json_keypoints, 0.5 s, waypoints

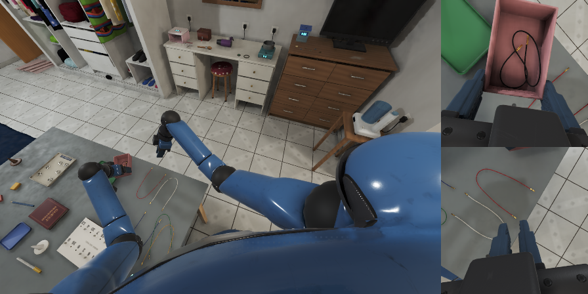R 585 127 202, 0 47 -88, 100 0 0, 16. L 602 355 108, 44 -2 -90, -4 -100 0, 78. Base. Camera 99 -23 850, 54 -18 -82, -32 -95 0
{"right": {"points": [585.3, 70.3, 308.1, 567.3, 127.3, 202.5, 603.3, 127.3, 202.5]}, "left": {"points": [549.9, 357.3, 215.8, 600.5, 306.5, 107.9, 604.0, 404.0, 107.8]}, "base": [0.0, 0.0, 0.000]}

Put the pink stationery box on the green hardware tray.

{"right": {"points": [585.3, 70.3, 308.1, 567.3, 127.2, 202.5, 603.3, 127.3, 202.5]}, "left": {"points": [594.5, 386.0, 212.2, 662.2, 372.3, 104.2, 618.2, 450.8, 104.2]}, "base": [0.1, -0.1, 0.000]}
